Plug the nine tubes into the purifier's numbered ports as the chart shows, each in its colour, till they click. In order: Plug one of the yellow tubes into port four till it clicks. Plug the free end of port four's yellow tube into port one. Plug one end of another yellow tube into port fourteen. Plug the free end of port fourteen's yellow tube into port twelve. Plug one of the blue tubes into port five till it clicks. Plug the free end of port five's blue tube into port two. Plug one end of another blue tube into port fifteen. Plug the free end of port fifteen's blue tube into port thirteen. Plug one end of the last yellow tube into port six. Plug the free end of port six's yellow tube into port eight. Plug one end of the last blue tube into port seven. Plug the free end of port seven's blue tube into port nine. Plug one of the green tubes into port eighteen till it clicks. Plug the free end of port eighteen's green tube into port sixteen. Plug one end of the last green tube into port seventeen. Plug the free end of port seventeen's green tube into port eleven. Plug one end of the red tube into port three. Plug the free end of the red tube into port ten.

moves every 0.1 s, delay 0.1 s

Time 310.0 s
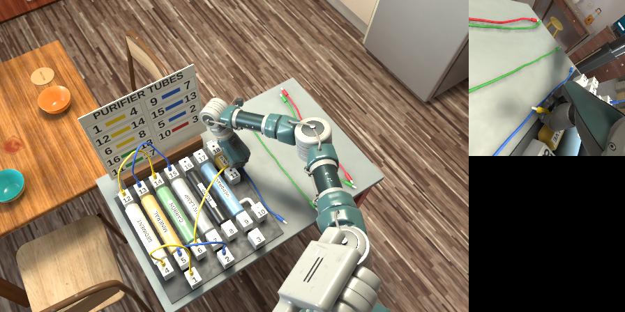C560 R500815429488599504576511435000t516538624i518559625m507544570r490540562l479539556e553743403

Rm500500497r500500497l500500498
Rm500500497r500501497l500500498
Rt502515495i499484494m500500497l500500498
R501498498t502509497i498491497m500500497r500501497l500501498
R501491497m500500497
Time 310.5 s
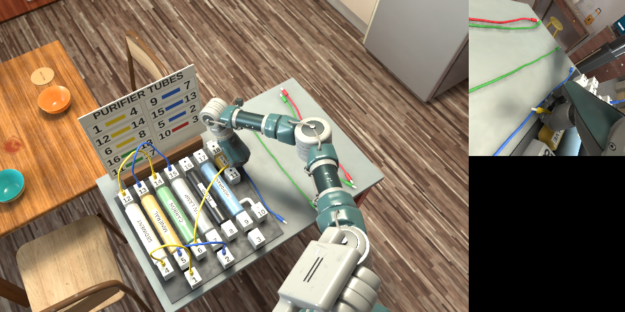C560 R501815429488599504576511435000t515537624i516559625m507544565r490541558l479539553e553743403

R502483495500500502500m500501498r500501498l500501499
R503473490498500505500m500501498l500501499
R505468483496500509500
R504466473494499513500t502511496i502489496r499502499l500501499e535484502
R503468464492499516500t502514495i502486495
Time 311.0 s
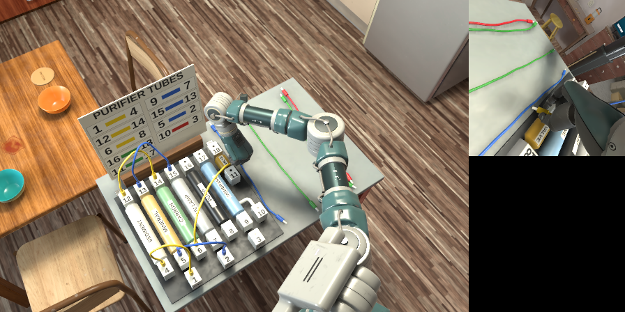C560 R502804424480598501575516435000t516537624i516559625m507545563r490541556l478541551e560739404

R500473458489498517500t502516494i503484494
R498480456487498516500t502519493i503482492
R495485455486498515500t503521492i504479491
R494488454485498513500t503523490i504477490
R493491453483498512500
